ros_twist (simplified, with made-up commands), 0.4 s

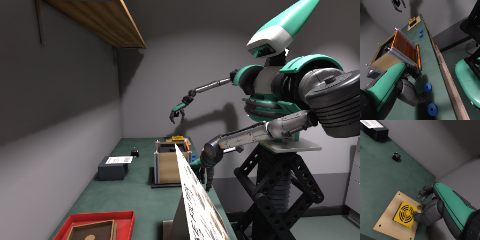R 389 -524 163, -2 0 -100, 100 0 -2, 35, tips 15 22 124, 23 72 125, 6 72 125, -10 40 66, -21 39 59. L 332 130 55, 0 0 -100, -26 96 0, 37, tips 15 -21 124, 24 -73 125, 6 -73 125, -10 -40 66, -21 -39 60. Base. Camera 479 788 450, -8 -98 -21, -100 8 0

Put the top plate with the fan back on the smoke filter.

right_twist: {linear: {x: -0.006, y: -0.042, z: -0.155}, angular: {x: 0.00, y: 0.00, z: 0.00}}
right_gripper: {position: 0.035}
right_thumb: {thumb_x: 0.000, thumb_y: 0.000, thumb_z: 0.000}
right_index: {index_x: 0.000, index_y: 0.000, index_z: 0.000}
right_middle: {middle_x: 0.000, middle_y: 0.000, middle_z: 0.000}
right_ring: {ring_x: 0.000, ring_y: 0.000, ring_z: 0.000}
right_little: {little_x: 0.000, little_y: 0.000, little_z: 0.000}
left_twist: {linear: {x: 0.000, y: 0.000, z: 0.000}, angular: {x: 0.00, y: 0.00, z: 0.00}}
left_gripper: {position: 0.038}
left_thumb: {thumb_x: 0.000, thumb_y: 0.000, thumb_z: 0.000}
left_index: {index_x: 0.000, index_y: 0.000, index_z: 0.000}
left_middle: {middle_x: 0.000, middle_y: 0.000, middle_z: 0.000}
left_ring: {ring_x: 0.000, ring_y: 0.000, ring_z: 0.000}
left_little: {little_x: 0.000, little_y: 0.000, little_z: 0.000}
cmd_vel: {linear: {x: 0.000, y: 0.000}, angular: {z: 0.000}}
